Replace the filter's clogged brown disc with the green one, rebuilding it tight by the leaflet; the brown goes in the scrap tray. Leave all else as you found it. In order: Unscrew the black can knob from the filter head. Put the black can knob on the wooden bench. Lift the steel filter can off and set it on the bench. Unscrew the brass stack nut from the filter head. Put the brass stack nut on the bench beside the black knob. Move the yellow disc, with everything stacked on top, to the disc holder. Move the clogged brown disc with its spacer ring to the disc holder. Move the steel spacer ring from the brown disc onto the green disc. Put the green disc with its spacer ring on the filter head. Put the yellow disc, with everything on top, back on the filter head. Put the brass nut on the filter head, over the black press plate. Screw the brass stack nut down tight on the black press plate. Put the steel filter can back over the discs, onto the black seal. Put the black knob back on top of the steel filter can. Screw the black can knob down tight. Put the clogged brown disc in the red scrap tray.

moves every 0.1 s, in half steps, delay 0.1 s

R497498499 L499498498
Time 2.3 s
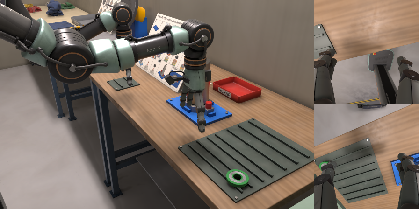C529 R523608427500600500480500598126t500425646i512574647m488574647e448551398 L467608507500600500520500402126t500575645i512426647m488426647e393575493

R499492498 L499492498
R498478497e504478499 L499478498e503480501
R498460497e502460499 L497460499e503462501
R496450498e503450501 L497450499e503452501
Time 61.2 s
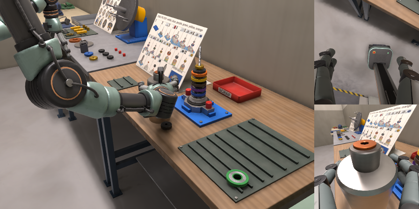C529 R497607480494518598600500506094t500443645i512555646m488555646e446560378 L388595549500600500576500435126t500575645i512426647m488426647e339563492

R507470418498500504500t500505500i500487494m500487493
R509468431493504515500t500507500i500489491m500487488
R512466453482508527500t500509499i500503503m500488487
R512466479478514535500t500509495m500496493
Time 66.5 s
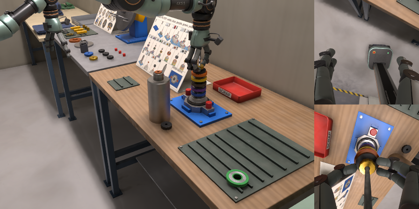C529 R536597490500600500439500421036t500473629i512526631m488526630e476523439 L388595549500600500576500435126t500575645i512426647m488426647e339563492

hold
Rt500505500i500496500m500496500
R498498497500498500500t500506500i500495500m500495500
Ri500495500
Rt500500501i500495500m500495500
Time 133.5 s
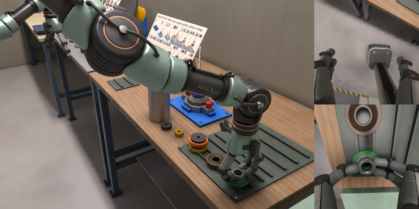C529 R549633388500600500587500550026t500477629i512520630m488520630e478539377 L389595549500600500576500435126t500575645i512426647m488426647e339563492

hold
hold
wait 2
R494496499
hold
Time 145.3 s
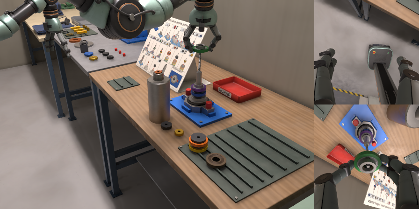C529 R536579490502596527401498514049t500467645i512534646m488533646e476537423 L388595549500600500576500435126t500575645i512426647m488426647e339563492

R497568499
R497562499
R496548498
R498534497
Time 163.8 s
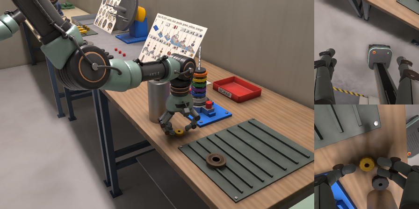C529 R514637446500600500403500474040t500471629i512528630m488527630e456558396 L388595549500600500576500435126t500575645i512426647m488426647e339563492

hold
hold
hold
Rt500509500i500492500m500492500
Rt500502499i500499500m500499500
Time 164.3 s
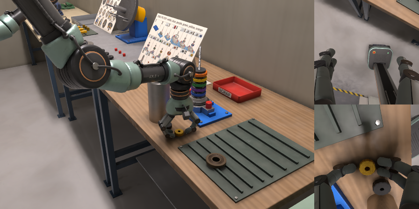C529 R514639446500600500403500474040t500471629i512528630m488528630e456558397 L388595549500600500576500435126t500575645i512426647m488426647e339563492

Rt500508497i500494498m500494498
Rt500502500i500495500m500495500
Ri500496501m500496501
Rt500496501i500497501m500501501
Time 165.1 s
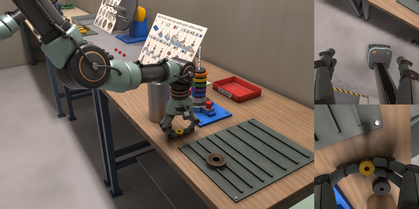C529 R514639446500600500403500474024t500478628i512519629m488519630e456558397 L388595549500600500576500435126t500575645i512426647m488426647e339563492

R497490499t500512495i500489496m500489496
R497480499m500488496
R499460498t500513493i500488495
R500436500t500513493i500489495
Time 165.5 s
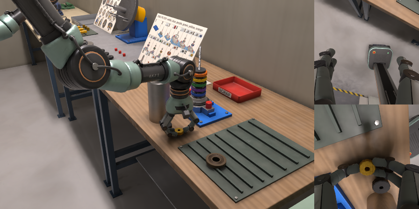C529 R514638446500600500403500474022t500480628i512518629m488519630e456558396 L388595549500600500576500435126t500575645i512426647m488426647e339563492

R502416503501498497500
R502410511502498496500
R505406518504496495500t500514493i500488495m500488494
R510402525505492494500t500513493i500489495
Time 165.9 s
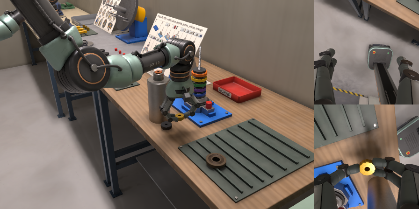C529 R515622447502600501404502473022t500480628i512518630m488519630e457557392 L388595548500600500576500435126t500575645i512426647m488426647e339563492

R514400531508490490500t500513494
R515400533507490488500t500512494m500489495
R515398536507490488500i500490496
R514400539507490488500
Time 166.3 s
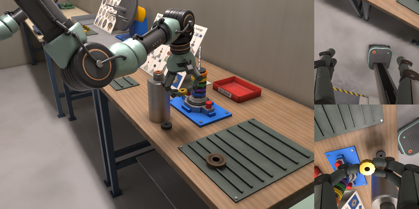C529 R518601454509599506406510468022t500480628i512518630m488519630e460555392 L388595549500600500576500435126t500575645i512426647m488426647e339563492

R519406545504490492500
R523418552502490496500
R529428563499490498500t500511495m500490495
R530444569495490503500
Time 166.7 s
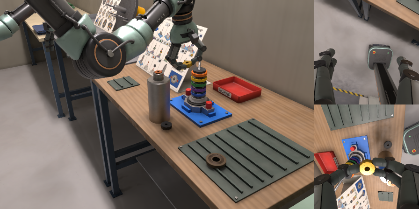C529 R523582464514598510409517461022t500480628i512518630m488519630e466552401 L388595548500600500576500435126t500575645i512426647m488426647e339563492

R534454574491490508500
R535468576491490511500i500491496
R533480572491490511500
R528488558491492511500
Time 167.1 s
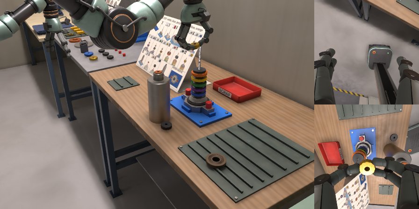C529 R531573479508600505412509454022t500479629i512518630m488519630e472540423 L388595549500600500576500435126t500575645i512426647m488426647e339563492

R522492546492494510500
R513502530496496505500
R505508514498498501500
hold
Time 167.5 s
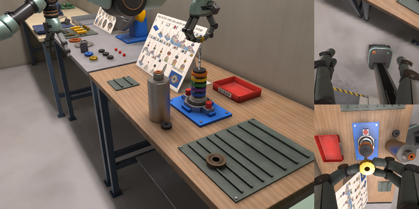C529 R536572490500600500414500449022t500479629i512518630m488519630e476525437 L388595549500600500576500435126t500575645i512426647m488426647e339563492

R497498499
hold
hold
R498506497
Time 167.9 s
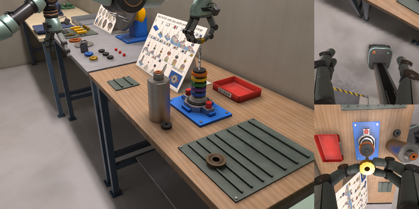C529 R536573490500600500414500449022t500479629i512518630m488519630e476524438 L388595548500600500576500435126t500575645i512426647m488426647e339563492

R497512495
R497516495
R498512497
R498506497
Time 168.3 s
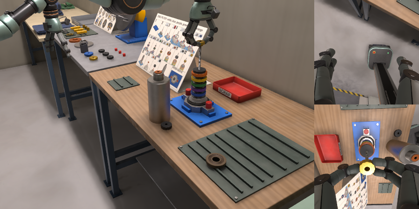C529 R536575490500600500414500449022t500479629i512518630m488519630e476525437 L388595549500600500576500435126t500575645i512426647m488426647e339563492

hold
R496498498
hold
hold
R497504499
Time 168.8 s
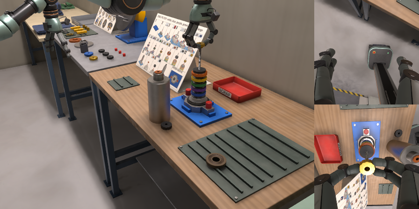C529 R536577490500600500414500449022t500479629i512518630m488519630e476525437 L388595549500600500576500435126t500575645i512426647m488426647e339563492

R499516498
R498534497
R496548498
R496556498
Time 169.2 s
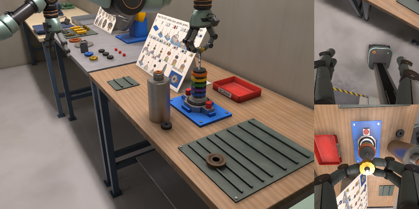C529 R536582490500600500414500449022t500479629i512518630m488519630e476525437 L388595549500600500576500435126t500575645i512426647m488426647e339563492

R498556497
R498546497
R496532498
R496520498
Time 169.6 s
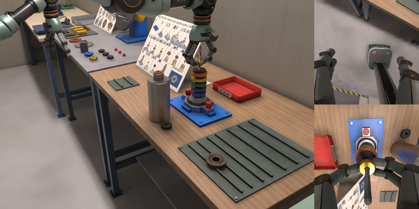C529 R536594490500600499414500449022t500479629i512518630m488519630e476524438 L388595549500600500576500435126t500575645i512426647m488426647e339563492

R496514498
hold
R496502498
hold
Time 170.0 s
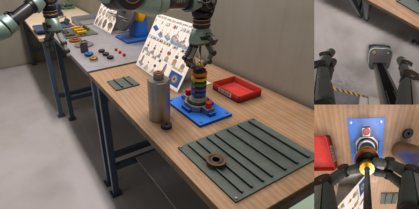C529 R536596490500600500414500449022t500479629i512518630m488518630e476522439 L388595548500600500576500435126t500575645i512426647m488426647e339563492

hold
R496500498500514500500
R496500498500534500500
R496500498500566500500
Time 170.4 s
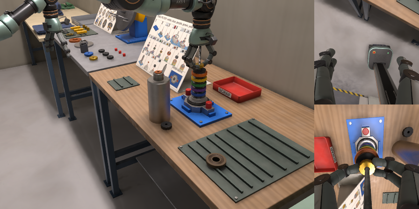C529 R536596490500600500411500455022t500480629i512518630m488518630e476522439 L388595549500600500576500435126t500575645i512426647m488426647e339563492

R496500498500594500500
R496500498500610500500
R496500498502614499500
R497500499502614499500
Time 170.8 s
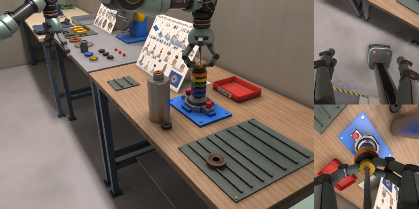C529 R536596490500600500402500522022t500479629i512518630m488518630e476522439 L388595548500600500576500435126t500575645i512426647m488426647e339563492

R497500499500612500500
R497500499500616500500
R497500499500614500500
R497500499500612500500
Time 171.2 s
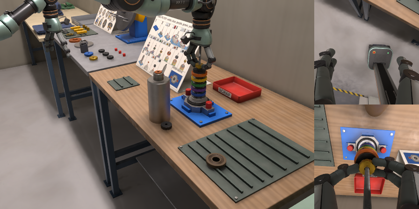C529 R536596490500600500450500586022t500479629i512518630m488518630e476523439 L388595548500600500576500435126t500575645i512426647m488426647e339563492

R497500499500614500500
R497500499500614500500
R497500499500614500500
R497500499500616500500
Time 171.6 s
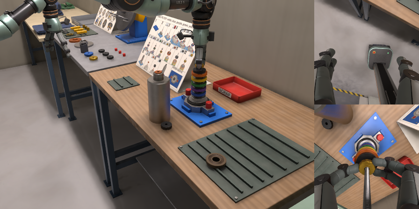C529 R535596490500600500528500596022t500479629i512518630m488518630e476523439 L388595548500600500576500435126t500575645i512426647m488426647e339563492

R498500501500616500500t500512494i500490496m500490496
R498500501500612500500
R497500499502616499500
R497500499502616499500
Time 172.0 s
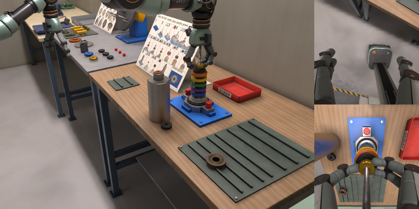C529 R535596490500600500590500544022t500479629i512517629m488518629e476522439 L388595548500600500576500435126t500575645i512426647m488426647e339563492

R499500498500614500500
R499500498500614500500
R499500498500614500500
R499500498500616500500
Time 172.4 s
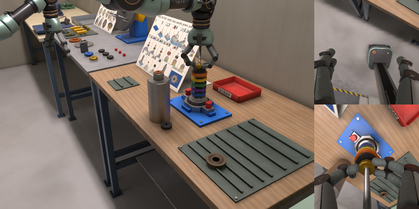C529 R536596490500600500593500464022t500479629i512517630m488518630e476523439 L388595549500600500576500435126t500575645i512426647m488426647e339563492

R499500498500616500500
R499500498500612500500
R499500498500614500500
R499500498500614500500
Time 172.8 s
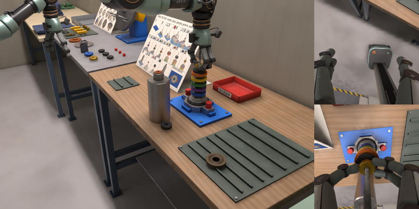C529 R536596490500600500537500407022t500479628i512517630m488518630e476522439 L388595548500600500576500435126t500575645i512426647m488426647e339563492

R499500498500614500500
R499500498500614500500
R499500498500608500500
R498500497500568500500
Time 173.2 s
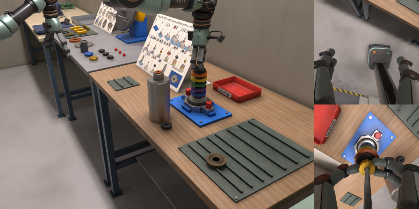C529 R536596490500600500458500409022t500479628i512518630m488518630e477521440 L388595548500600500576500435126t500575645i512426647m488426647e339563492

R496500498500528500500
hold
hold
R497498499t500509496i500493497m500492497
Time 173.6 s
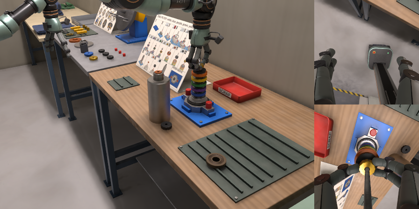C529 R536596490500600500439500420022t500479628i512518630m488518630e476522439 L388595549500600500576500435126t500575645i512426647m488426647e339563492

R497496499500498500500t500503499i500497499m500497499
R497496499500486500500t500499500i500501500m500501500
R496498498502470499500t500498500i500501500m500502500
R496498498502436499500t500497500i500502500m500502500
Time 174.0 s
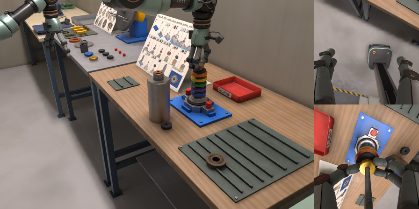C529 R536596490500600500445500416025t500478629i512520630m488520630e476522440 L388595549500600500576500435126t500575645i512426647m488426647e339563492

R496498498500406500500t500495501i500503500m500503500
R496496498500390500500t500495501i500505500m500504500
R496496498500386500500t500498500m500504500
R495496496500388500500i500502500m500502500
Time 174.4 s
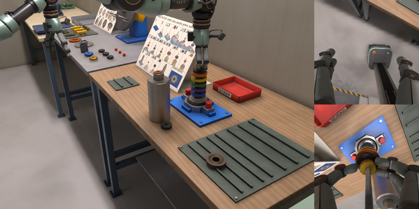C529 R536596491500600500510500400034t500473630i512524630m488524630e476523439 L388595549500600500576500435126t500575645i512426647m488426647e339563492

R495496496500386500500
R495498496500386500500
R497498495500386500500
R497496495500386500500
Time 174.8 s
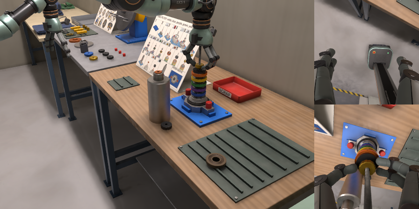C529 R536596490500600500580500440035t500474629i512525630m488525630e476523439 L388595549500600500576500435126t500575645i512426647m488426647e339563492

R497496495500386500500
R495498496500386500500
R495498496500388500500
R496496498500386500500
